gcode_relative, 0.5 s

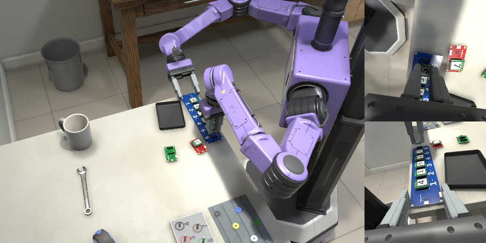R 461 106 18, -53 75 -40, 82 58 0, 59. L 339 270 47, 0 0 -100, 81 59 0, 19. Camera 241 1136 1033, 15 -65 -74, -97 -24 1

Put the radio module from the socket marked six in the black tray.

T1 G91 G1 X0.0 Y0.0 Z0.0 A0.0 B0.0 C0.0 S49.0
T2 G91 G1 X21.2 Y-11.4 Z1.0 A0.0 B0.0 C13.1 S0.2
